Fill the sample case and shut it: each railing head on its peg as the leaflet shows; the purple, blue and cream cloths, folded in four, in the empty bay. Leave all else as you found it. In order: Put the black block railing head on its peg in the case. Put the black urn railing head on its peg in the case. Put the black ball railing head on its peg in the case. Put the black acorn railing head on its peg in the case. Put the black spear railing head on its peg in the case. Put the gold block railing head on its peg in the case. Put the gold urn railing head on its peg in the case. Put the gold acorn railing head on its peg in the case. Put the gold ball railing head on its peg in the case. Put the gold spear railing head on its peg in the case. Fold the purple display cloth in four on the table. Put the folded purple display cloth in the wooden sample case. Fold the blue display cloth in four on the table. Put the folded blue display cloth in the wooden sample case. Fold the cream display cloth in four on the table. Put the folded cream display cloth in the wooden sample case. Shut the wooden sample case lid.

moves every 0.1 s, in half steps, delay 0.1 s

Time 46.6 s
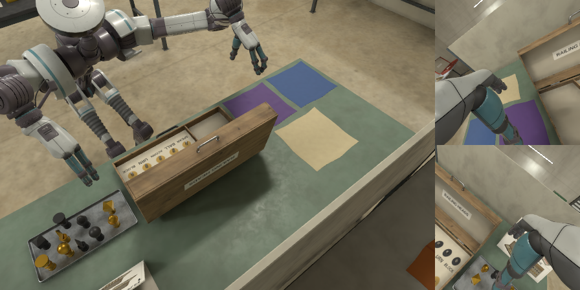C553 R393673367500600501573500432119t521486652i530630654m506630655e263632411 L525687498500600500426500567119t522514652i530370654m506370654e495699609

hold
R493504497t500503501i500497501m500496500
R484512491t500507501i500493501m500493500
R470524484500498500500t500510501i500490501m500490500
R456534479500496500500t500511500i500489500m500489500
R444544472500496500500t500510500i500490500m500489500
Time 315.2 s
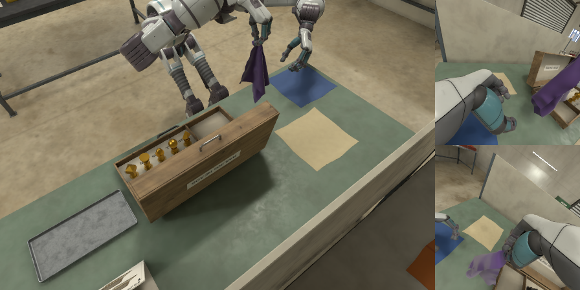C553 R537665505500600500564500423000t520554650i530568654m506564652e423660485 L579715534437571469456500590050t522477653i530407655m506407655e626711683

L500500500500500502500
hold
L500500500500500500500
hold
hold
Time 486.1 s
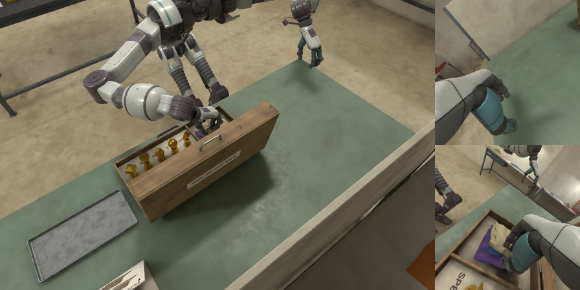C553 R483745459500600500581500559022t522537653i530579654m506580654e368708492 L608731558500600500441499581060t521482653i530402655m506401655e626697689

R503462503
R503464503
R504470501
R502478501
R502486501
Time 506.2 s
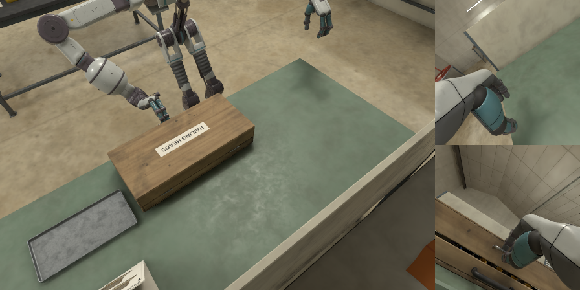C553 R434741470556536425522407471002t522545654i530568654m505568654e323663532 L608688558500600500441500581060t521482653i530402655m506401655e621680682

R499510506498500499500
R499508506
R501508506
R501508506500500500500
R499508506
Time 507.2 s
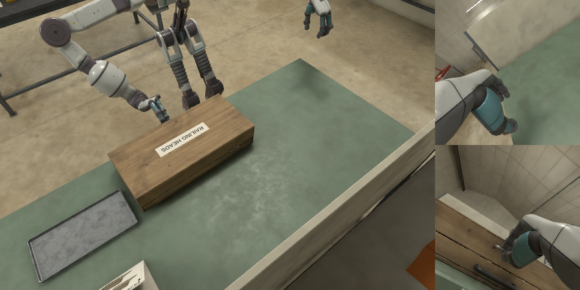C553 R434743471556533424520406473002t521547653i530569655m505569654e324665531 L608688558500600500441500581060t521482653i530402655m506401655e621680682

R501498504i500501500m500501500
hold
R500502502t500501500i500501500m500501500
Rt501500500i500501500m500501500
Rt501496499i500505499m500505499
Rt501492499i500510499m500509499
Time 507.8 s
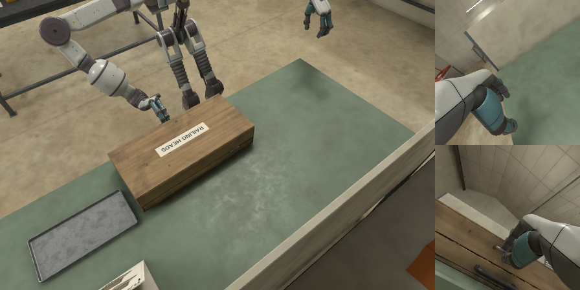C553 R434743471556535425520406472007t521544654i530571655m505571655e324665531 L609688558500600500441500581060t521482653i530402655m506401655e621680682

Rt500489500i500511500m500511500
Rt500492500
Rm500503500
Rt500499500
Ri499500500
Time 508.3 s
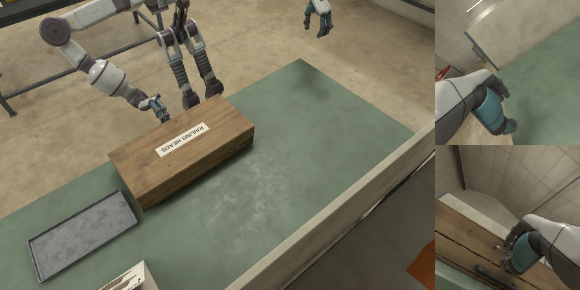C553 R434743471556535425520406472028t522534653i530582655m505583654e324665531 L609688558500600500441500581060t521482653i530402655m506401655e621680682

hold
R500502500
hold
R500502500
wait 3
R497498505
R492494510
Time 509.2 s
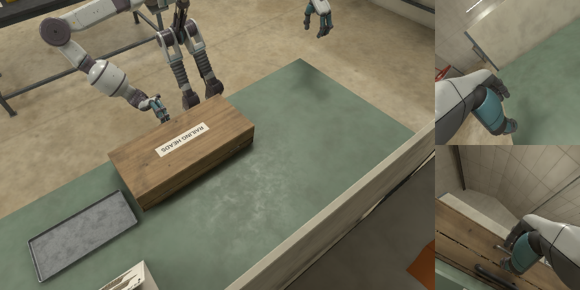C553 R434743471556535425520406472029t522533653i530582655m505582654e324665531 L608688558500600500441500581060t521482653i530402655m506401655e621680682

R486492518
R481488525
R477484532
R476480536
R474476537
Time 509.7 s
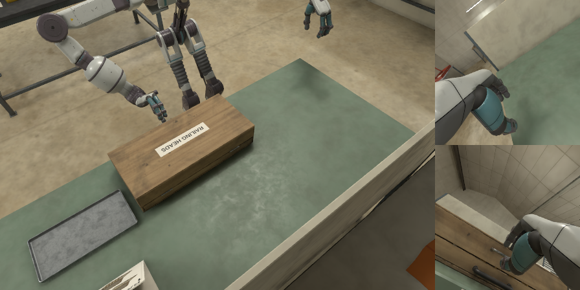C553 R430741477556535425521406472029t522533653i530582655m505582654e322660534 L608688558500600500441500581060t521482653i530402655m506401655e621680682

R475476535
R484486520
R496496507500500500500
hold
hold
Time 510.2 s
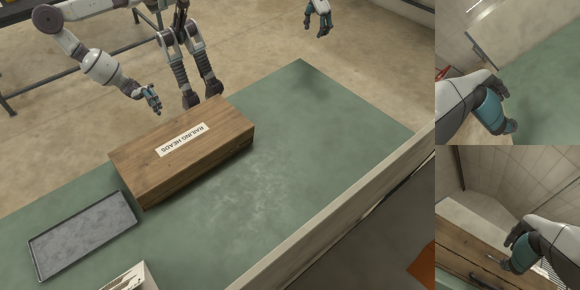C553 R425736484556535425521406472029t522533653i530582655m505582654e319654538 L608688558500600500441500581060t521482653i530402655m506401655e621680682

R489488515t500497500i500503500m500504501 Lt500502500i500497500m500498500
R479476532t500493500i500507500m500507501 Lt500506500i500494500m500495500
R474472537t500490500i500510500m500510500 Lt500509500i500491500m500491500
R475472535t500489500i500511500m500511500 Lt500511500i500490500m500490500
R478476530t500489500i500511500m500511500 Lt500511500i500489500m500489500
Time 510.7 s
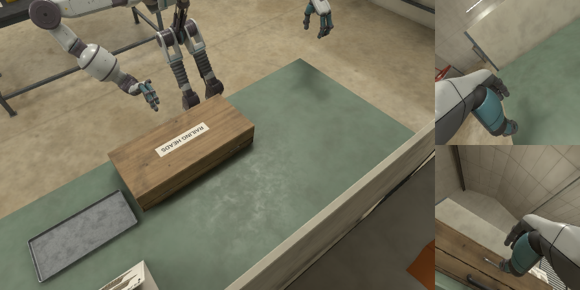C553 R421732489556535425521406472041t522527653i530589655m505589655e317648541 L608688558500600500441500581070t521487653i530397655m506397655e621680682

R483482523t500488500i500511500m500511500 Lt500511500i500489500m500489500
R487488515t500488500i500511500m500511500 Lt500512500i500489500m500489500
R492492510t500488500i500511500m500511500e493492514 Lt500512500i500492500m500489500
R497496505t500489500i500511500m500511500e494496510 Lt500511499i500491500m500489500
Rt500489500i500511500m500512500 Lt501508498i500492499m500490500
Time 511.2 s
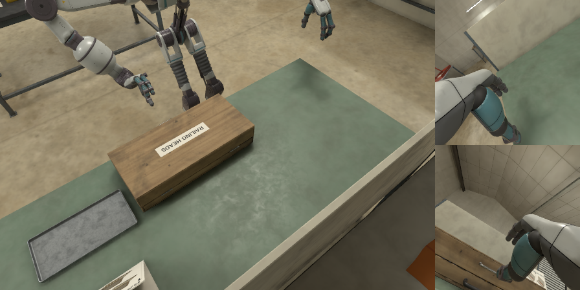C553 R417728494556535425521406472076t521510653i530606655m505606655e316642545 L609688558500600500441500581106t521505653i530379655m506379655e621680682

R500500500t500489500i500511500m501512500 Li500493499
Rt500488500i500511500m501511500
Rt500489499i500510500m500511500
Rt500491498m500510499
Ri500505499 Lt502501500
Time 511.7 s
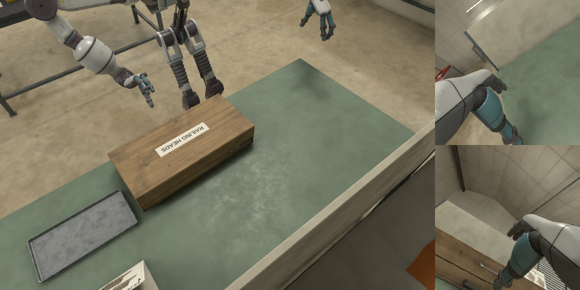C553 R417727494556535425521406472112t521491653i530625655m506624655e315642545 L609688558500600500441500581119t522513652i530372654m506370655e621681682

Rm500503500
hold
hold
Lt498500500
hold
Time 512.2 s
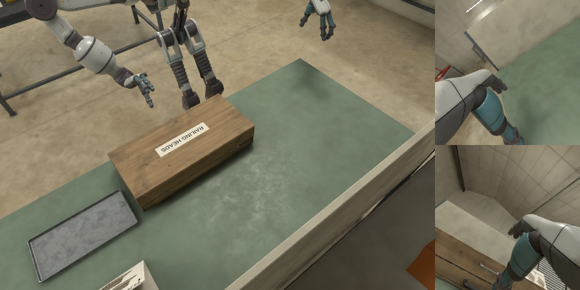C553 R417727494556535425521406472119t521487652i530629654m506630655e315642545 L609688558500600500441500581119t524514652i530372654m506370655e621681682

Lt498500500
hold
hold
hold
hold
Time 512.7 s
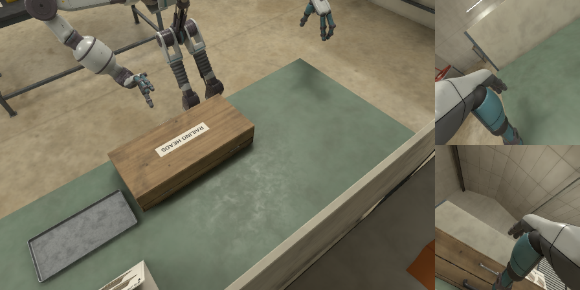C553 R417727494556535425521406472119t521487652i530630654m506630655e315642545 L608688558500600500441500581119t521514652i530372654m506370655e621681682

hold
hold
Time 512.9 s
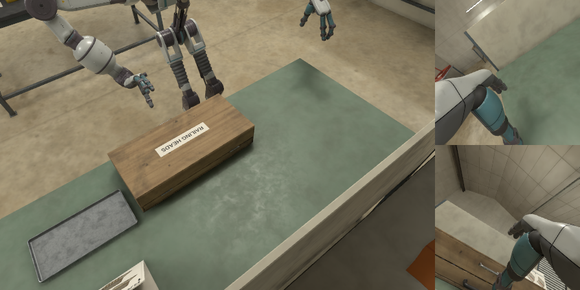C553 R417727494556535425521406472119t521487652i530630654m506630655e315642545 L608688558500600500441500581119t521514652i530372654m506370655e621681682

hold
hold
hold
hold
hold
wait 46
done
